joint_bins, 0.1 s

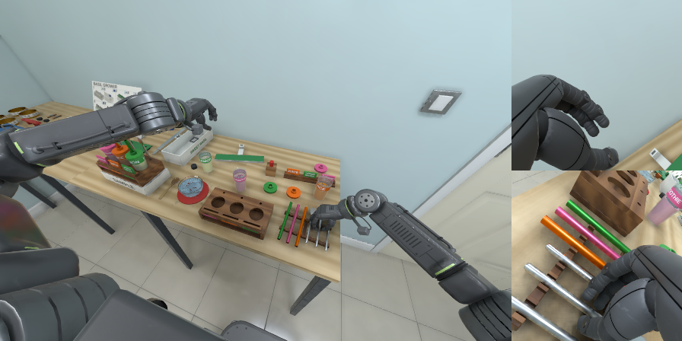R joints 50 34 -63 82 90 -66 -51, 503 -91 24, -9 1 -100, 7 100 0, 14, tips 12 26 104, 20 53 106, 5 52 105, -8 34 55, -18 33 50. L joints 120 81 -110 124 44 -50 63, 548 320 347, 52 -1 -86, -86 -1 -52, 20, tips 12 -23 105, 20 -56 105, 5 -56 105, -8 -34 56, -18 -33 50. Torso joints 776. Base. Head 19 43. Camera 132 28 601, 69 24 -68, 33 -95 0

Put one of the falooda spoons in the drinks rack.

128 128 128 128 128 128 128 45 128 128 128 128 128 128 128 128 128 128 128 128 128 128 128 128 128 128 128 128 128 128 66 128 128 128 128 128 128 128 128 128 128 128 128 128 128 128 128 128 128 128 128 128
